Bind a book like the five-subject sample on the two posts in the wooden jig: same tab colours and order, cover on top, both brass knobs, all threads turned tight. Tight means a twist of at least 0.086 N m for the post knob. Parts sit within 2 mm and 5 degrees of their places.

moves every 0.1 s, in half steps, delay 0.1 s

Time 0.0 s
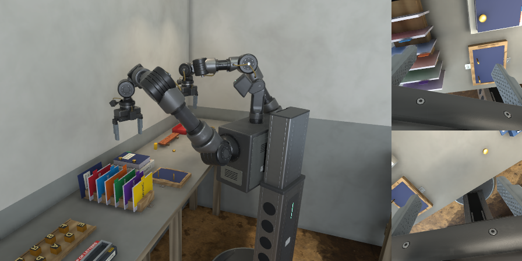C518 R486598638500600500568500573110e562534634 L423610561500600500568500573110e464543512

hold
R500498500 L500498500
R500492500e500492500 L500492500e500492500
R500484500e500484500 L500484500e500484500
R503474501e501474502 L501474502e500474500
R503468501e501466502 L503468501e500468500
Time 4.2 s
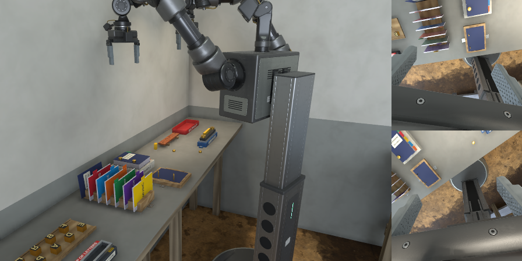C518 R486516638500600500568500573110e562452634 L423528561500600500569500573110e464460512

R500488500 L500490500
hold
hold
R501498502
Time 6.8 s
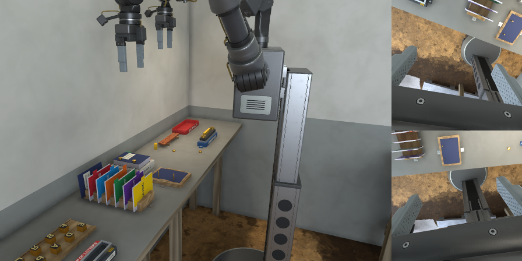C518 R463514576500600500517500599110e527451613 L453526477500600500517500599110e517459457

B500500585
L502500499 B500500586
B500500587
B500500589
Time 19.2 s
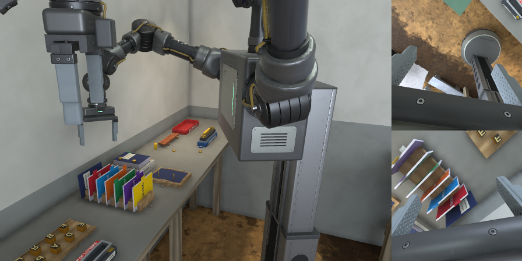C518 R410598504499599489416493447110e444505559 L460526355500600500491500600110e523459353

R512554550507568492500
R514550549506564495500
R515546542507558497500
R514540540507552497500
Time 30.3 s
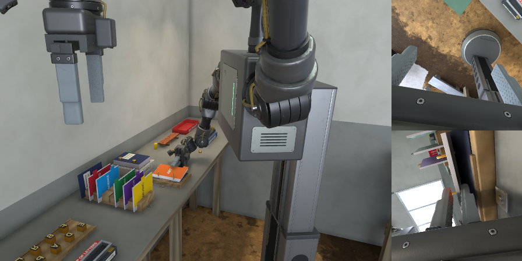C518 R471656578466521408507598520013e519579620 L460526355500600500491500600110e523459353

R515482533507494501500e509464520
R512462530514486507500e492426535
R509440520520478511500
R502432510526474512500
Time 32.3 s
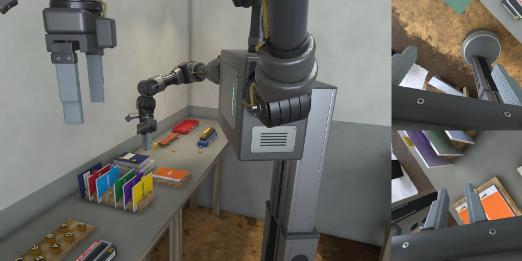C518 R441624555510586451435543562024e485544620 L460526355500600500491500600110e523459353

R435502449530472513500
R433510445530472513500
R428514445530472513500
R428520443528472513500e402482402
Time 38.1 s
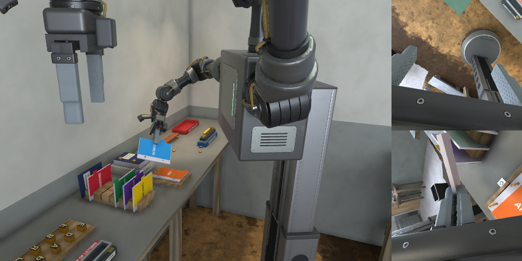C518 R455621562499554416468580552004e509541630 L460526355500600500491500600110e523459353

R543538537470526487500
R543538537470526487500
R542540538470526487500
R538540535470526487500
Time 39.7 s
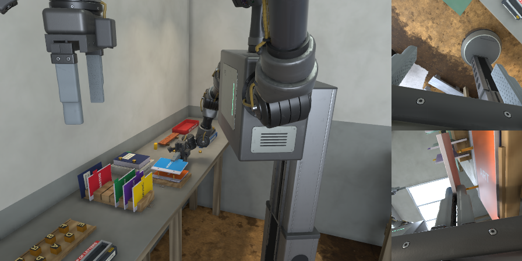C518 R471648577466513407504599512004e520579620 L460526355500600500491500600110e523459353

R498506501
R500510500e509508496
R502512499e509508496
R502512499e506510495
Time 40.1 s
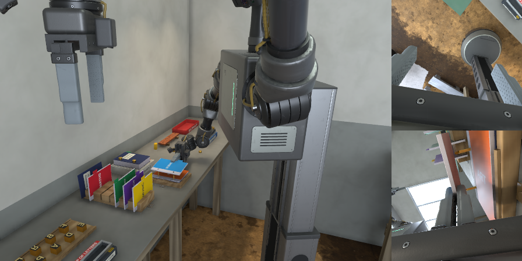C518 R470649577466512407504599512004e520580620 L460526355500600500491500600110e523459353

R500512500e504512494
R498512501e505506496
R500512500502500499500e501504497
R499512498504500498500e498498501
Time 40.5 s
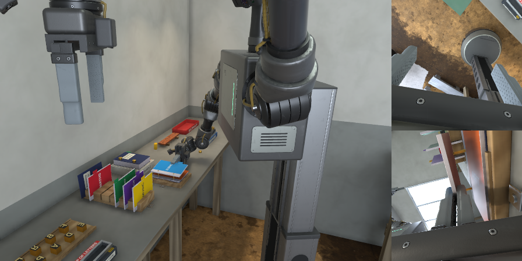C518 R470652577466513407504599512004e522582619 L460526355500600500491500600110e523459353

R499510498505500497500
R500506500505500497500
R500506500505500497500
R500506500505500497500
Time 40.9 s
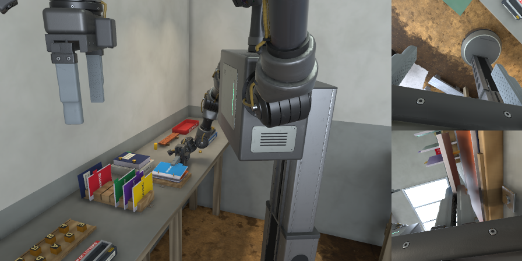C518 R470654577466517407506599516004e520580620 L460526355500600500491500600110e523459353

R502506499505500497500e498486510
R500504500e502488508
hold
hold
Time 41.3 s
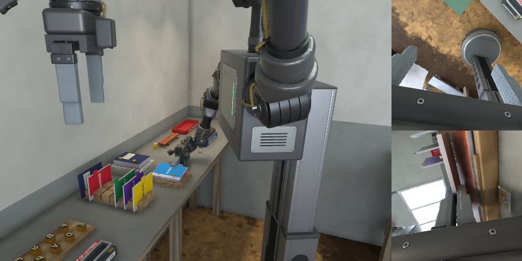C518 R470655577466519408507598518004e520578621 L460526355500600500491500600110e523459353

hold
R500500500500500500510
R500500500500500500509
hold
hold
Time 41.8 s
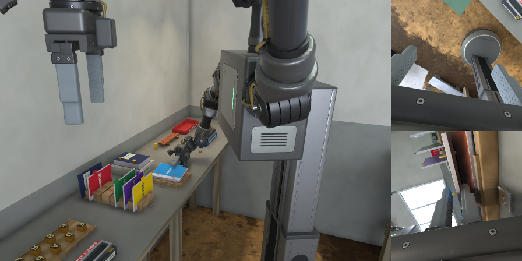C518 R470655577466519408507598518014e520578621 L460526355500600500491500600110e523459353

R503500505
R509500520
R514492531503498501500
R516478535508494503500
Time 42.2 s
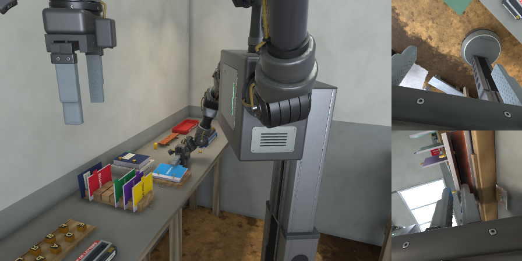C518 R472654580467520408507598519013e522578621 L460526355500600500491500600110e523459353

R511458528515486509500
R507440519522478510500
R503432507527474512500e472362544
R502434495530474513500e493366536
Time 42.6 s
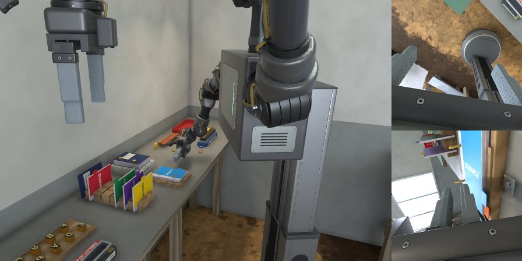C518 R473644584476530408497595532013e517559628 L460526355500600500491500600110e523459353

R503444477530472513503e502396523
R497454464530470513500
R489464452530470513504
R483472444530470513500
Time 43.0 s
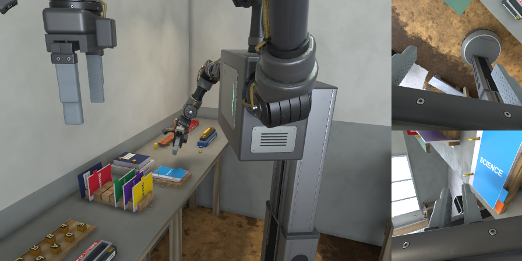C518 R472635578489546412482586548018e517543631 L460526355500600500491500600110e523459353

R480474441530470513500
R480474443530470513500
R480472443530470513504
R481472445530472513500
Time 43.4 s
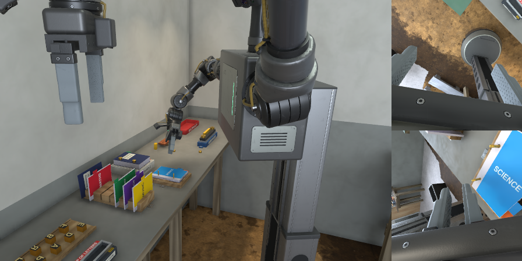C518 R469631568499561421466574557022e516541632 L459526355500600500491500600110e523459353

R479474446529472511500
R479476446530472513500
R476478443530472513503
R476482443528472513500
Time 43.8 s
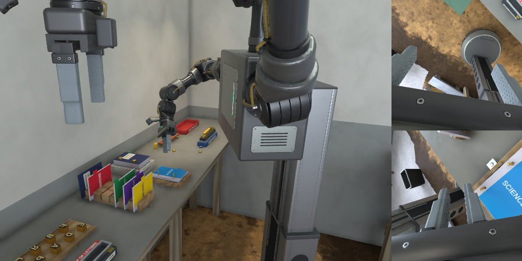C518 R465625556507578437446556563025e508543629 L460526355500600500491500600110e523459353

R474486439528472513500
R475492437530472513500
R472498434530472513500
R471504432530472513500e381524433
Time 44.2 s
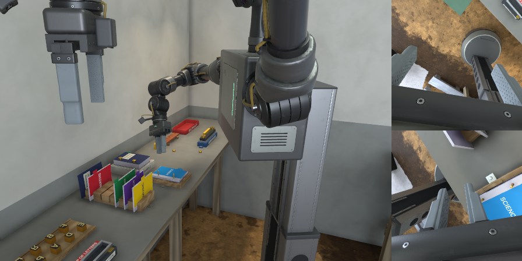C518 R460623544510589456430538561025e490549622 L460526355500600500491500600110e523459353

R470510430530474513500e378516422
R469516428530474513500e374502408
R468520426530472513500e371484392
R467520427530472513500e376470379
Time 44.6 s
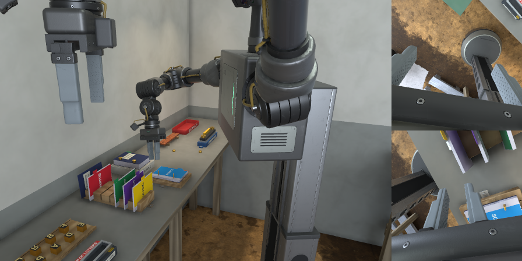C518 R454626530508597476417520552025e466550604 L460526355500600500491500600110e523459353

R467518427528472513500e388466366
R468518431527474512500e403462360
R473516442525478511500e423456370
R480512456519484509500e445460395
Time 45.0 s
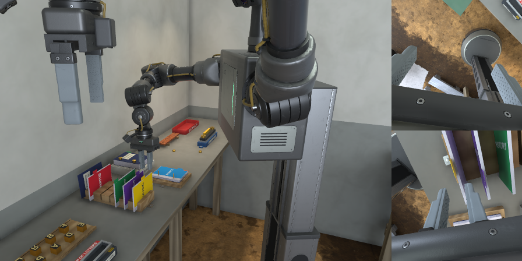C518 R448630517502600495408504539025e447542577 L460527355500600500491500600110e523459353

R487506473511490506500e469468433
Re487484466
hold
hold
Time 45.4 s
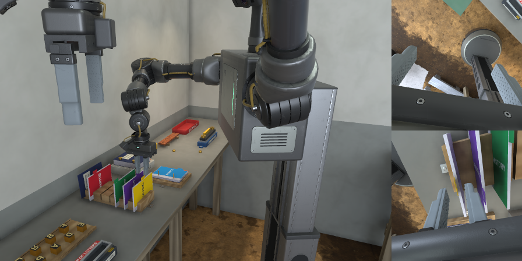C518 R446631513500600500406500535025e443538568 L460527355500600500491500600110e523459353

hold
R500512500
R502524499e498506492
R502542499e497510488
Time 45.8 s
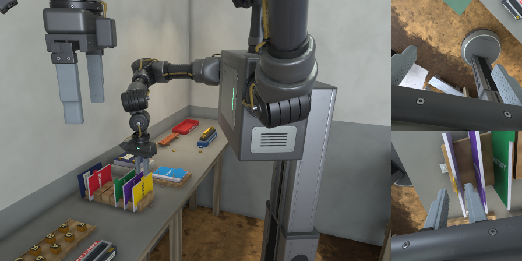C518 R446632513500600500406500535025e443539569 L460526355500600500491500600110e523459353

R498550501e498516490
R501548502
R501534502
R500520500
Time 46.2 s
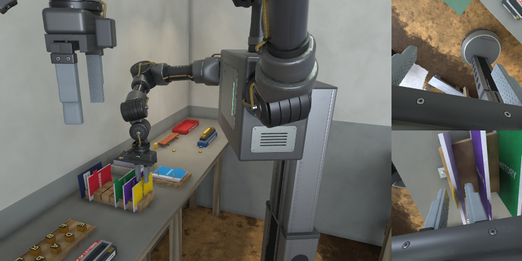C518 R446642513500600500406500535025e442543566 L460526355500600500491500600110e523459353

hold
hold
R502498499500500500475
hold
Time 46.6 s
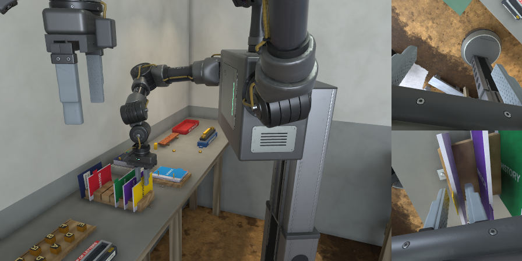C518 R446643513500600500406500535025e443544566 L460526355500600500491500600110e523459353

hold
hold
hold
hold
R501498502
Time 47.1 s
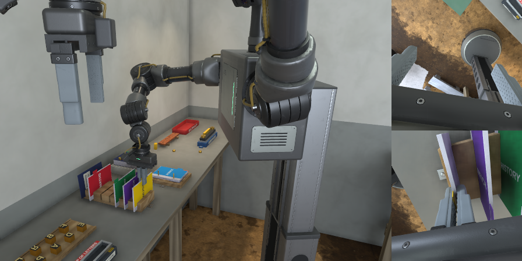C518 R446643513500600500406500535004e443544566 L460526355500600500491500600110e523459353

R500484500
R500464500
R502434499
R502410499
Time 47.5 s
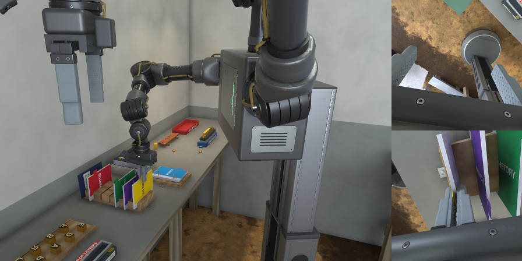C518 R446636513500600500406500535004e442540567 L459526355500600500491500600110e523459353

R502390499e502414508
R501384502e506390504
R503388507497504497500e517390518
R508400518490508493500e531414549
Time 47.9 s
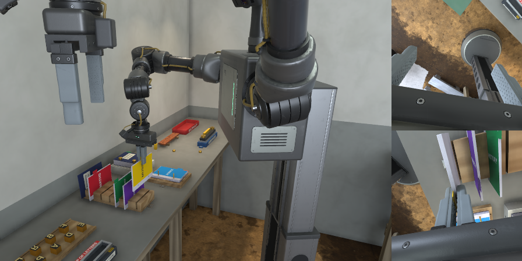C518 R446615514500600499406500535004e444520569 L460526355500600500491500600110e523459353

R517438532481516491500e545466589
R523478546474522488500
R525500555470526487500
R523504555469526486500e582548625
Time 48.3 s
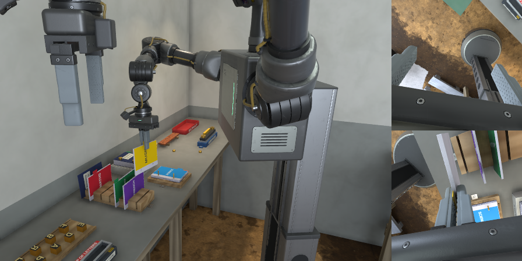C518 R450607520505599487411511545004e451517583 L460527355500600500491500600110e523459353

R524502553470526487500
R526502552470526487500
R526500547470526487500
R525502550469526486500
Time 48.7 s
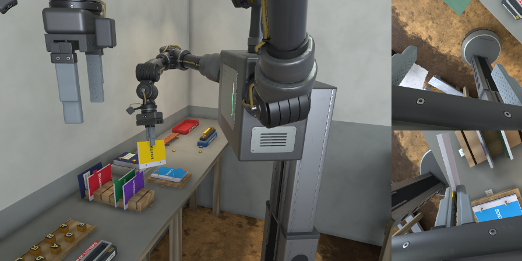C518 R455607532510592463424531556004e472527612 L460526355500600500491500600110e523459353

R523506551471526485500
R522510552472526487500
R521514550472526487500
R523518549470526487500
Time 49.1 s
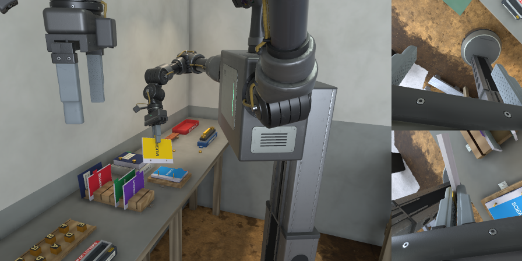C518 R459609541510582444438550561004e493533624 L460526355500600500491500600110e523459353

R520522548470526487500
R519526546470526487500
R518530544470526487500
R518534544470526487500
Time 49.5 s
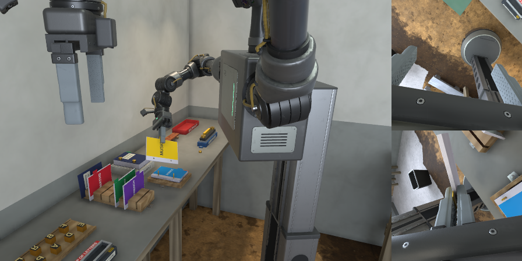C518 R463614551506568427454567558004e509537630 L460526355500600500491500600110e523459353

R516538545470526487500
R515538546472526487500
R515540546472526487500
R515540546470526487500
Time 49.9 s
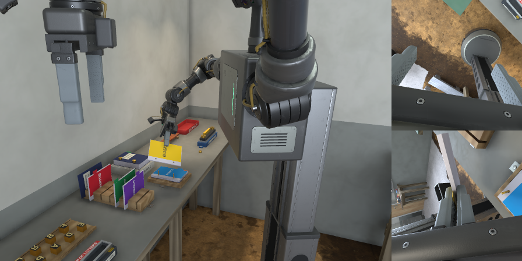C518 R466622560497552415471581550004e515539631 L460526355500600500491500600110e523459353

R515540546470526487500
R515538546470526487500
R515538548472526487500
R513538547473526488500
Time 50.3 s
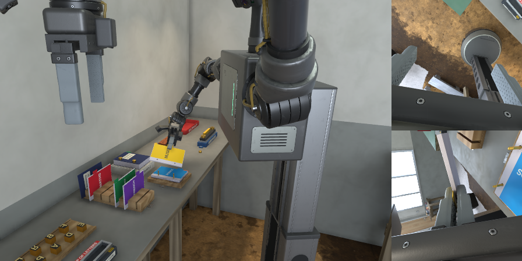C518 R468629569486535407487592537004e514543631 L460526355500600500491500600110e523459353

R509538540473524490500
R509540533473522490500
R506546522476520491500
R501556513479520492500
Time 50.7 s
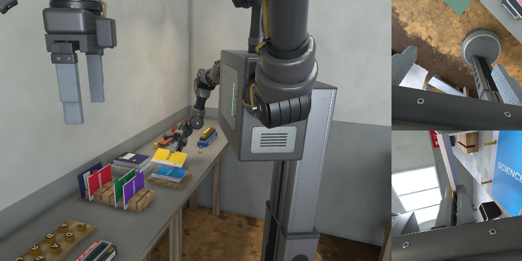C518 R470638576475521406498598522004e511560627 L460526355500600500491500600110e523459353

R500556504481518493500
R498550501484514494500e548604460
R497530499490510498500
R496512500
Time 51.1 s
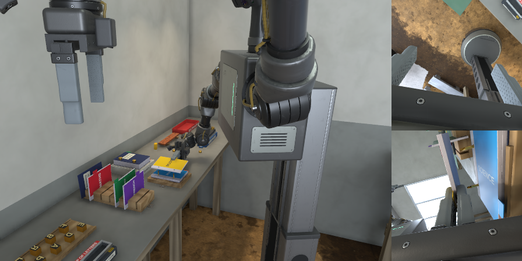C518 R471647577468513406504599512004e516577621 L460526355500600500491500600110e523459353

R496502500
hold
hold
hold
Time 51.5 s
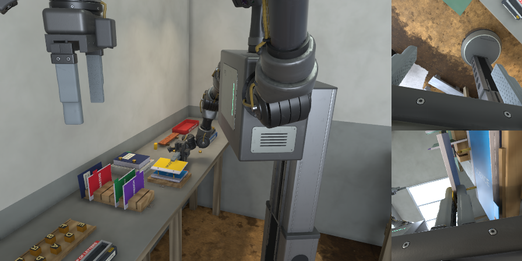C518 R470648577466512407504599512004e519580620 L460526355500600500491500600110e523459353

hold
R500502500
R501508502
R503512501
R500512500
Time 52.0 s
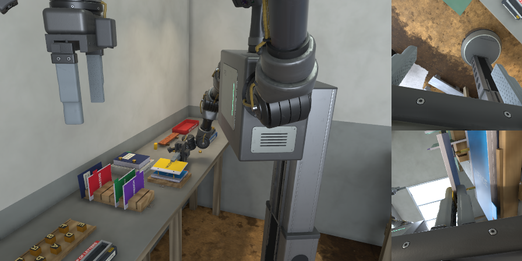C518 R470649577466512407504599512004e519581619 L460526355500600500491500600110e523459353

R500512500
R500512500e508510494
R500512500e507506497
R500510500
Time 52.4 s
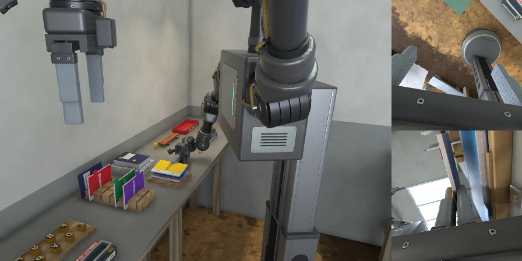C518 R470651577466512407504599512004e521584617 L460526355500600500491500600110e523459353

R499510498504500498500
R497506499505500497500
R498502501505500497500e493476514
R500504500505500497500
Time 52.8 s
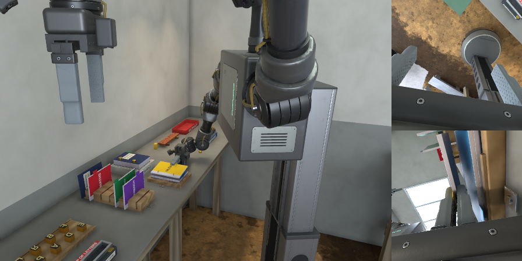C518 R470653577466515407505599514004e520582618 L460526355500600500491500600110e523459353

R502502499505500497500
R502502499505500497500
R500502500504500498500
hold
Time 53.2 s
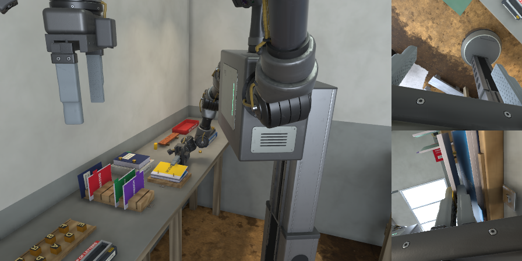C518 R470653577466519408507598517004e518579620 L460526355500600500491500600110e523459353

hold
hold
R500498500500500500510
R500498500500500500509
hold
